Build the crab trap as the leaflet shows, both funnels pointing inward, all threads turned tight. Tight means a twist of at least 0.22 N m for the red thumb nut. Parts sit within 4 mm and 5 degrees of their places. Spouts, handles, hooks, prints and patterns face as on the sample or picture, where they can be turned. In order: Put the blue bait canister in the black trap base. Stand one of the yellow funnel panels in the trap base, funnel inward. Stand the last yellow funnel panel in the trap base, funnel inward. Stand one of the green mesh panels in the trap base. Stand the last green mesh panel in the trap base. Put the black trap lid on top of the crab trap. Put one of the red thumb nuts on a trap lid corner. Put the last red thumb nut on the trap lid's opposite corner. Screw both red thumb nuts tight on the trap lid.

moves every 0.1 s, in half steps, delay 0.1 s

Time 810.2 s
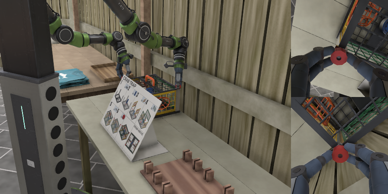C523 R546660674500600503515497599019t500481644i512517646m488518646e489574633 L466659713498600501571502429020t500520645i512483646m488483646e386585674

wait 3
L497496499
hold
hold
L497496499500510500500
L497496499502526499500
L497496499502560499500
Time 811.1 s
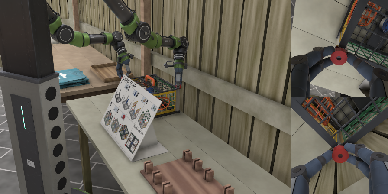C523 R546660674500600503515497599019t500481644i512517646m488518646e489574633 L466659714498600501567502426020t500520645i512483646m488483646e387584674

L496496498500584500500t500484494i500512496m500512496
L496496498500572500500t500482493i500514495m500514495
L497496499500542500500t500480492i500516494m500516494
Lt500479491m500517493
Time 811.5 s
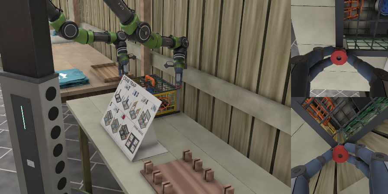C523 R546660674500600503515497599019t500481644i512517646m488518646e489574633 L465659713499600503533503406020t500520645i512483646m488483646e393579678

hold
hold
L497496499500510500500
L497496499500524500500
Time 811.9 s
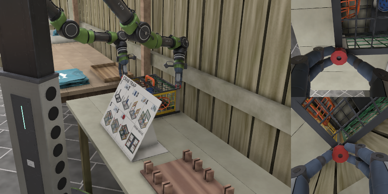C523 R546660674500600503515497599019t500481644i512517646m488518646e489574633 L465659713499600503531503405020t500519645i512483646m488483646e393579679

L497496499500540500500
L496496498500550500500
L496496498500540500500
hold
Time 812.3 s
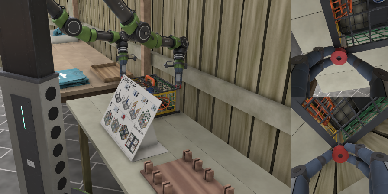C523 R546660674500600503515497599019t500481644i512517646m488518646e489574633 L465659714500600503507503400020t500519645i512483646m488483646e397575681

hold
hold
hold
R498496497500498500500t500511496i500490497m500491497 L497496499500498500500t500489496i500508497m500509497
R499496498500496500500t500499500i500499500m500499500 Lt500501500i500501500m500501500
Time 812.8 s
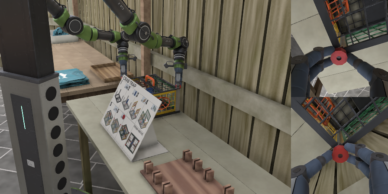C523 R546660674500600503515497599020t500481644i512517646m488518646e489574633 L465659714500600503504503400020t500520645i512483646m488483646e398574681

R499496498500492500500t500498500i500501500m500501500 L497496499500494500500t500501500i500499500m500499500
R499496498502490499500t500497500i500502500m500502500 L496496498500492500500t500502500i500497500m500497500
R498496497502486499500t500497500i500503500m500503500 L498498497500486500500t500503500i500496500m500496500
R496498498502476499500m500503500 L498498497499478498500i500496500
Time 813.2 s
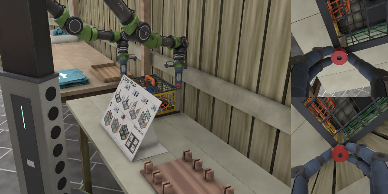C523 R546659674500600503510497599026t500478645i512520647m488521646e488575633 L465659714499600503508503400026t500523645i512480646m488480646e398575681

R497498499500440500500t500499500i500502500m500503500 L497498499500448500500m500497500
R498498501500400500500i500501499 L496498500500416500500t500500499m500499500
R496498500500370500500t500501500 L495498499500392500500t500499500i500498500m500499500
R496496498500358500500t500499500i500503500m500501500 L495498499501382497500t500501500i500498500m500498500
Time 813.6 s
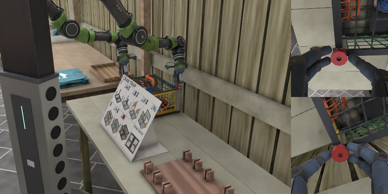C523 R546660674498600503462496593029t500477645i512522646m488523646e481581629 L466659714498600502548503412030t500524645i512477646m488477646e391581677

R496496498501356497500 L496498498501380497500
R498496497501356497500t500498500m500501500 L498498497501380497500
R497498499501356497500t500498501 L499498498499382498500i500499500
R499498498502356499500 L499498498500382500500
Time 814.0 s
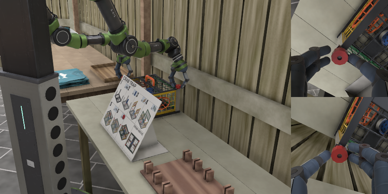C523 R546659674496600501405496532032t500475645i512524647m488524646e471589618 L465659714497600501593503465033t500525645i512476647m488476646e381588669

R500498500502362499500 L499498498500386500500
R500498500501368497500 L499498498502392499500
R500496500502402496500 L499498498501418497500
R499496498502444496500
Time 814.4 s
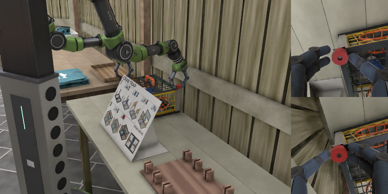C523 R546659674497600498410496457033t500474646i512524647m488524646e467593611 L465659714497600499596503527033t500525645i512475647m488476646e377591664

hold
L497498499500496500500
hold
hold
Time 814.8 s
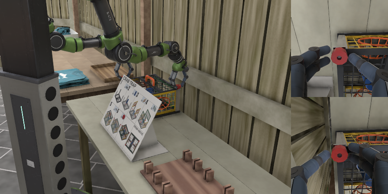C523 R546659674498600499414497449033t500474646i512524647m488524646e467593610 L466659714498600499594503534033t500525645i512475647m488476646e377591663

Rt500502500i500499500m500499500 L496498498500502500500i500502500m500501500
R497498499498502501500t500505500i500495500m500495500 Lt500496500i500505500m500505500
R497498499498504501500t500505500 L496500498500504500500
R497498499500506500500t500505500i500495500m500495500 L497500499500504500500i500505500m500505500
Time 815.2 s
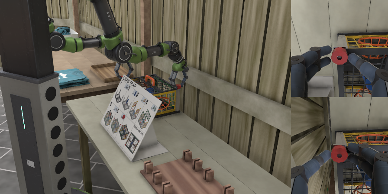C523 R546659674497600498413497450027t500477646i512521647m488521646e467593610 L466659714498600499594503533027t500523645i512479647m488479646e377591663

R497498499500510500500t500500499i500495500m500495500 L497500499500510500500t500501500i500505500m500505500
R496498498500520500500t500499500i500495500m500495500 L497498499500516500500i500505500m500505500
R496498498500552500500i500501500m500499500 L497498499500524500500i500500499m500505500
R496498498500588500500t500511497i500495498m500496498 L498498501502528499500m500505500
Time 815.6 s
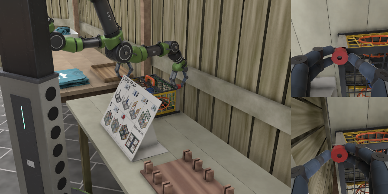C523 R546659674497600499408496461025t500476646i512518647m488517647e467593611 L465659714497600499597503525025t500524645i512481647m488483647e377591663

R499498498500618500500t500520493i500489496m500490496 L500498500502532499500t500494498i500506498m500504498
R499498498499636498500t500523490i500485494m500486494 L500498500500536500500t500486496i500513497m500510496
R499498498499644498500t500524490i500484494m500484494 L498498501499538498500t500479492i500518494m500515493
R496496498497646499500i500483493 L498498501499540498500t500480492i500519493m500517493
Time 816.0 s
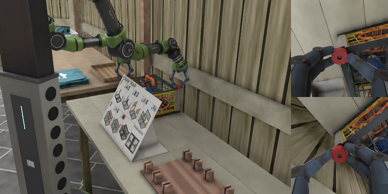C523 R546659674496600502406496534020t500480645i512517646m488517646e471589618 L466659713497600500600503505020t500520644i512482646m488485646e378591665

R496496498497646499500t500522491 L497498499499540498500t500480492i500519493m500518493
R496496498497646499500m500483493 L497496499500540500500
R496496498497646499500 L497496499500538500500
R496496498497644499500 L497498499500538500500t500482493i500517494m500515494
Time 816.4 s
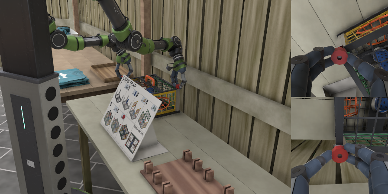C523 R546660674499600504465496594020t500480645i512517646m488517646e481581629 L465659713497600500598503482019t500520644i512483646m488485646e379590667

R498496497497612499500 L500498500499530498500t500486495i500514495m500512495
R498494497498566501500 Lt500487495
Lt500485495i500515495m500513495
R498496497500506500500 L497496499t500483494i500517494m500516494
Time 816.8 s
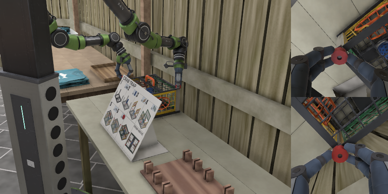C523 R546659674500600503515497599020t500480645i512517646m488517646e489574633 L465659714498600500595502469020t500520644i512483646m488485646e380589668

Lt500480492i500519493m500517493
hold
hold
L499498498502508499500
L499498498502520499500
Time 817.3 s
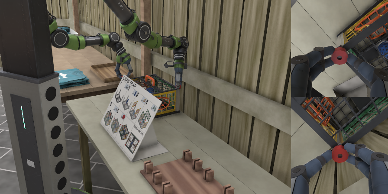C523 R546659674500600503515497599020t500480645i512517646m488517646e489574633 L465659714498600500595502468019t500520644i512483646m488485646e380589668

L499498498500548500500
L499498498500580500500
L499498498500578500500
L499498498499552498500
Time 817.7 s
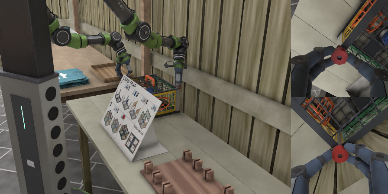C523 R546660674500600503515497599020t500480645i512517646m488517646e489574633 L465659714498600502577503436019t500520644i512483646m488485646e385586672

hold
hold
L499496498500500500500
hold
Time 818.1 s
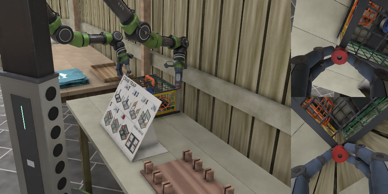C523 R546660674500600503515497599020t500480645i512517646m488517646e489574633 L465659714498600502571502429019t500520644i512483646m488485646e386585674

Li500519492
hold
L499498498500508500500
L499498498500520500500
L499498498500548500500
L499498498500580500500
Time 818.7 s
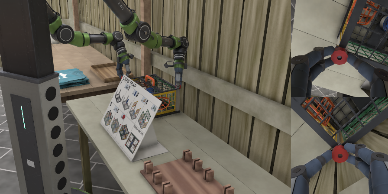C523 R546659674500600503515497599020t500480645i512517646m488517646e489574633 L465659714498600502562503422019t500520644i512483646m488485646e387583675

L499498498500578500500
L498496497500550500500
hold
L498498497500506500500
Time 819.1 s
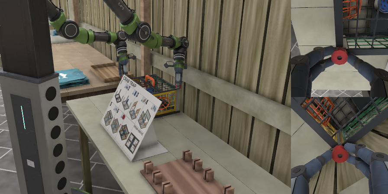C523 R546660674500600503515497599020t500480645i512517646m488517646e489574633 L465659714499600503532503405019t500520644i512483646m488485646e393579678

hold
hold
L498498497500510500500
L498498497500522500500
